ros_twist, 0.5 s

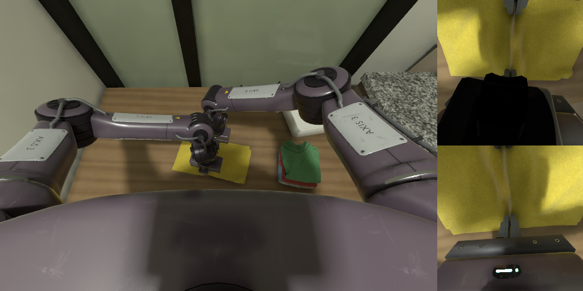R 461 13 14, -5 1 -100, 22 98 0, 3. L 341 42 38, 5 -1 -100, -26 -97 0, 3. Base. Head 0 64. Camera 117 1 722, 43 0 -90, 0 -100 0

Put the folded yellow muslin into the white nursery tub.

right_twist: {linear: {x: 0.000, y: 0.000, z: 0.022}, angular: {x: 0.00, y: 0.00, z: 0.00}}
right_gripper: {position: 0.005}
left_twist: {linear: {x: -0.002, y: -0.003, z: 0.019}, angular: {x: 0.00, y: 0.00, z: 0.05}}
left_gripper: {position: 0.003}
cmd_vel: {linear: {x: 0.000, y: 0.000}, angular: {z: 0.000}}
head: {pan: 0.00, tilt: 0.00}
